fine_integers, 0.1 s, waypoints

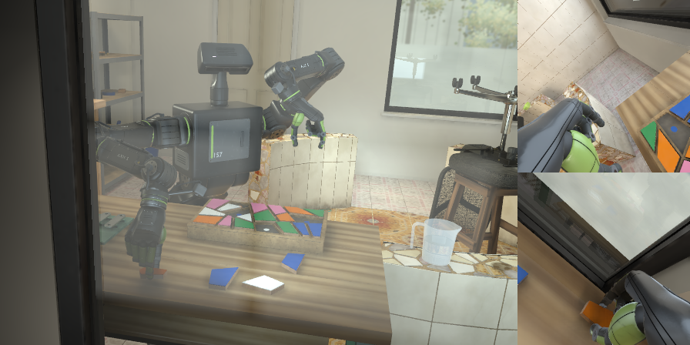R 562 -484 34, 0 0 -100, 76 -65 0, 14, tips 15 25 124, 15 65 125, 7 44 67, -10 40 60, -21 40 54. L 416 79 244, 1 1 -100, -74 -67 -1, 40, tips 15 -9 124, 15 -84 125, 6 -43 74, -10 -40 66, -21 -40 59. Base. Camera 1501 -879 559, -78 56 -28, 57 82 5
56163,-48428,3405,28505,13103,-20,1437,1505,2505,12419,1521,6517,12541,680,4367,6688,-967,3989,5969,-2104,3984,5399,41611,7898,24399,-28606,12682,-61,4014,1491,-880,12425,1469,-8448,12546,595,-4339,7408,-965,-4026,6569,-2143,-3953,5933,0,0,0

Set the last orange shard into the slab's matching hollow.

54239,-40841,5640,24646,19544,-6,107,1588,3709,12159,1645,5233,12240,683,4368,6292,-963,4085,5689,-2117,4105,5121,41621,7949,24401,-28605,12682,-81,4062,1487,-833,12427,1472,-8467,12547,597,-4340,7420,-972,-4186,6406,-2128,-3944,5890,8,48,12
